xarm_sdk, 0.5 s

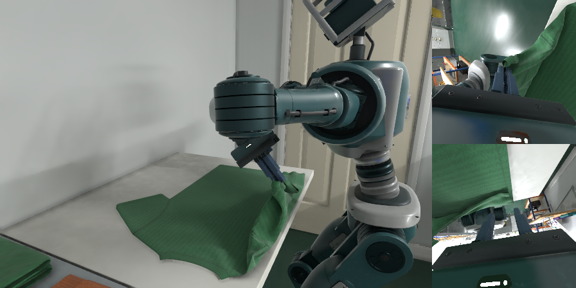R 333 -208 906, -72 0 -69, 0 -100 0, 42. L 167 260 972, -65 0 -76, 76 1 -65, 4. Base. Camera 5 914 1226, 44 -87 -24, -89 -45 -1
right.set_servo_cartesian([332.6, -208.5, 905.5, -179.7, 46.2, 0.1])
right.set_gripper_position(323)
left.set_servo_cartesian([166.9, 259.9, 971.7, -139.4, -0.5, 90.3])
left.set_gripper_position(32)
base.move(0.0, 0.0, 0.0)

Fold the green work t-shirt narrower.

left.set_servo_cartesian([162.5, 260.2, 973.3, -138.6, -0.4, 90.4])
left.set_gripper_position(46)
base.move(0.2, 0.0, 0.0)
